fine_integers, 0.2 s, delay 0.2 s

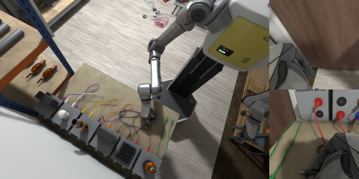R 483 -163 808, -12 62 -77, 99 3 -13, 6, tips 17 34 122, 18 67 124, 7 47 80, -11 44 72. L 328 331 848, 12 -17 -98, -82 -57 0, 13, tips 16 -30 122, 18 -71 124, 7 -47 80, -11 -43 71. Base. Camera 739 -255 1720, -38 -13 -92, -48 87 8
48299,-16286,80840,-18002,-17722,-5013,649,1701,3449,12239,1826,6735,12401,679,4701,8049,-1075,4365,7159,32791,33071,84769,26881,-13957,2792,1297,1628,-2987,12210,1766,-7146,12370,697,-4663,7997,-1090,-4326,7129,0,0,0

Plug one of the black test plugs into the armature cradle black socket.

48282,-16244,80403,-18018,-17713,-5016,660,1670,3480,12273,1815,6725,12401,669,4721,8095,-1074,4290,7108,32755,33091,84771,26881,-13958,2807,1341,1645,-2988,12209,1724,-7190,12362,696,-4678,7991,-1090,-4317,7116,-2,-9,0
